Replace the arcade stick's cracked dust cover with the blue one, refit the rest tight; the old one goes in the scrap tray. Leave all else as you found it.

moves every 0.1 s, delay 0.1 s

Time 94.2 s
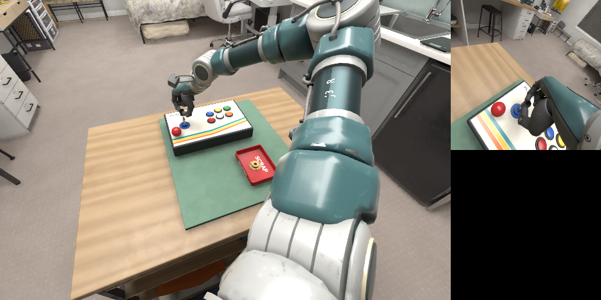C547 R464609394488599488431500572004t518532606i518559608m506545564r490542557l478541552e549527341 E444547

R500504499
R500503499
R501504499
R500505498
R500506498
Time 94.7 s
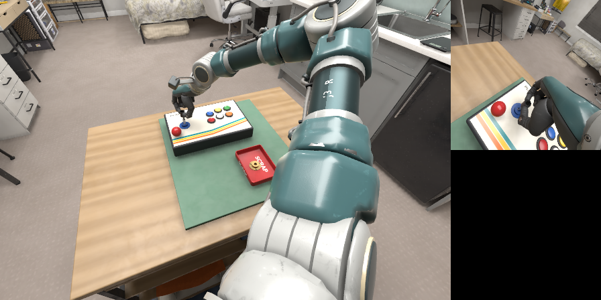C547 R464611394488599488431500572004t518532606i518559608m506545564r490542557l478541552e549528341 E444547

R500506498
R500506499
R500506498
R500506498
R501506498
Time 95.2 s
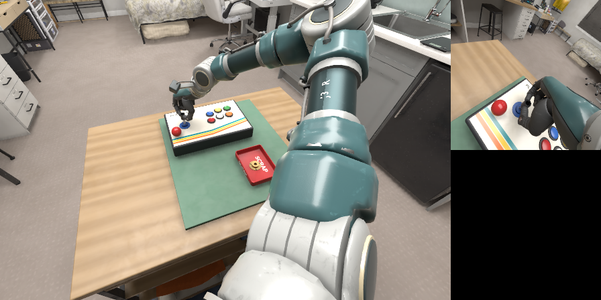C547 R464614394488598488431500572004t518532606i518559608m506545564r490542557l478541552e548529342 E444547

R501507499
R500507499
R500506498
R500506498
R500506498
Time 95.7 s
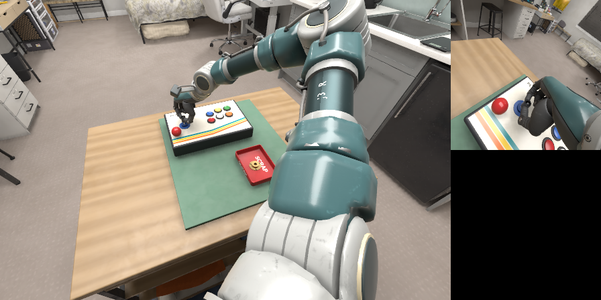C547 R464617394488598488431500572004t518532606i518559608m506545564r490542557l478541552e547530342 E444547

R500505498
R500503498
hold
hold
hold
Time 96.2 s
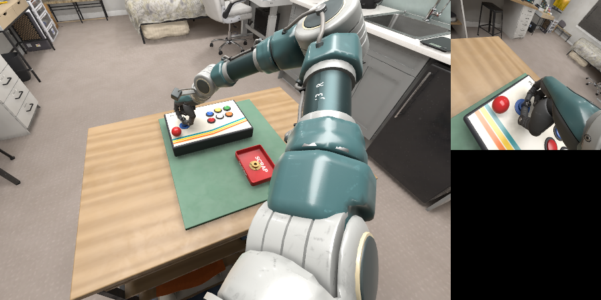C547 R464619394488599488431500572004t518532606i518559608m506545564r490542557l478541552e546531343 E444547

Rt500501500i501497499
Rt500500499i500499500
Rt500499500i500501500
Rt500498500i499502500
Rt500497500i500503499
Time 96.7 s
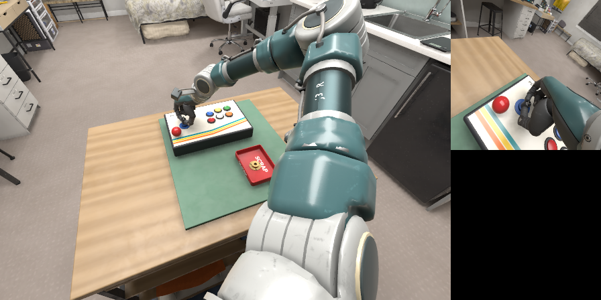C547 R464619394488599488431500572006t518531607i518560609m506545564r490542557l478541552e546531343 E444547

Rt500497500i500503499
Rt499492501i499509499m500499504r500500502l500499502
Rt499493500i499509500m500500506r500500504l500499503
Ri499507500m500500506r500499503
Rm500500506r500497504l501498503
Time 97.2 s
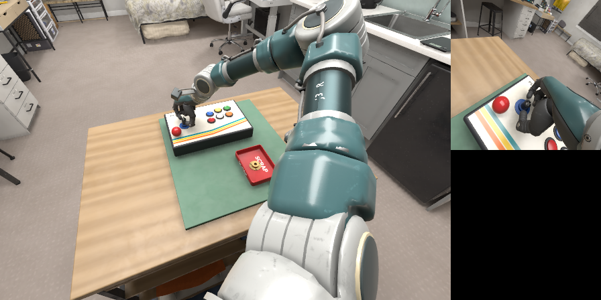C547 R464619394488599488431500572020t517522607i517571608m506544570r490541561l478540555e546531343 E444547

Rr500498504l501498503
Rm500499503r500499503l501499503
hold
Rm500500501r500501501l500500501
R500496498r500501501l500500501
R500489498r500501501l500500501
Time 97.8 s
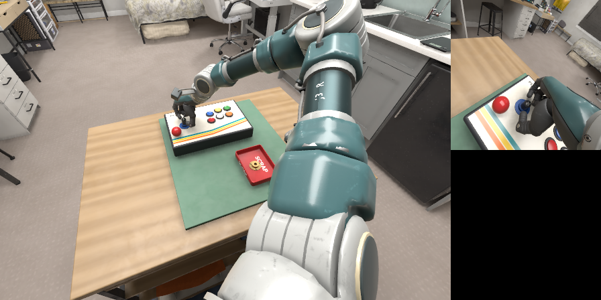C547 R464619394488599488431500572020t517522606i517571608m506543574r490540565l479538558e546530343 E444547

R500481498r500500501e508495496
R500474498l500501501e509493495
R501470498e510492494
R501470498e510494494
R501473498e508495495
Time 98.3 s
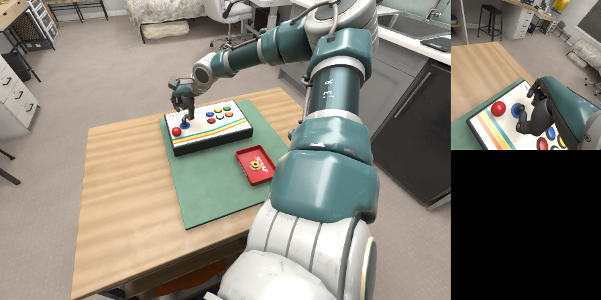C547 R464606395488599488431500572020t517522606i517571608m506544574r491540566l479539560e550527340 E444547

R500477498e505495496
R500483498e504497497
R500492498e503500499
R500498498e502502500
Re501501500
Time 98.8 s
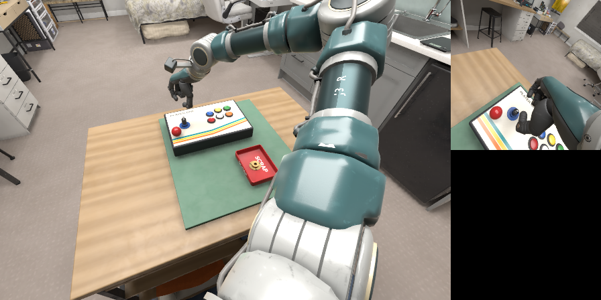C547 R464599394488599488431500572020t517522606i517571608m506544574r491540566l479539560e552525339 E444547

hold
hold
R502500499500499500500
R505499500
R509498501501499499500
R514498502502498499500
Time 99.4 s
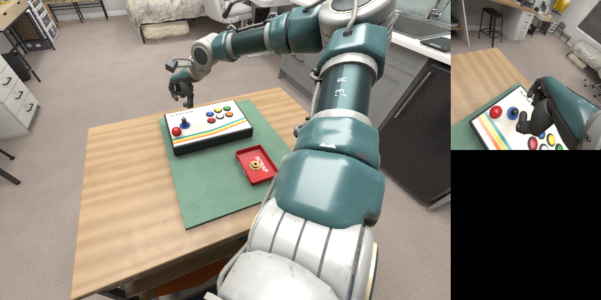C547 R466599395488599488430500571020t517522606i517571608m506544574r491540566l479539560e553526338 E444547

R517498502502496498500
R519499502501495498500e520521498
R520501501501494498500e520525498
R519503499501492498500e520529498
R516505496501490498500e516531499
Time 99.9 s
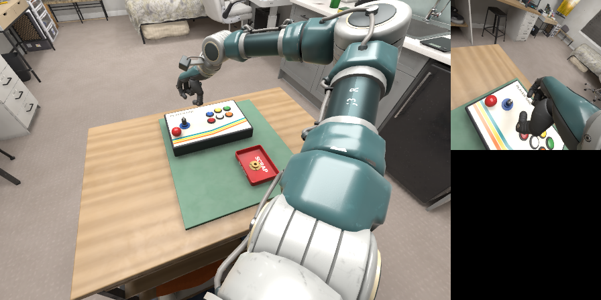C547 R474598396491599489425501566020t517522606i517571608m506544574r491540566l479539560e562535337 E444547

R511506493501488498500e513536500
R505508490501486499500e507537502
R499508489501484499500e503538503
R493507487501483499500
R486505485502481499500e490538507
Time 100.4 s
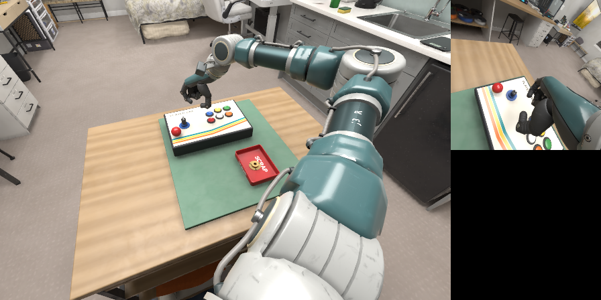C547 R477602393496599490411501546020t517522606i517571608m506544574r491540566l479539560e565553338 E444547

R482503484503480499500e486534507
R478500483503480500500e480529509
R477497484504481500500e479524508
R477495484504482500500e478519508
R479495486504484500500
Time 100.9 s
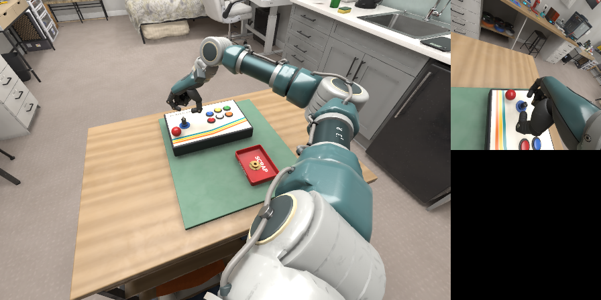C547 R467602386500600494401500514020t517522606i517571608m506544574r491540566l479539560e556567342 E444547

R482494488504486500500
R485494490503489500500
R489495492502492500500
R494497495501495501500e494500502
hold
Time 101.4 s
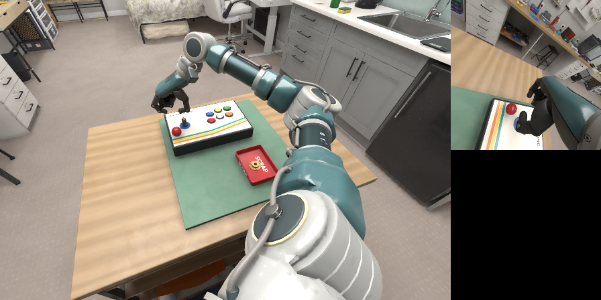C547 R459599382500600499400500494020t517522606i517571608m506544574r491540566l479539560e549571344 E444547

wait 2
R500500498
hold
Rt500500501i500501502m500500501
Rt500495508i500508510m499501511
Rt502483516i501521517m498513534
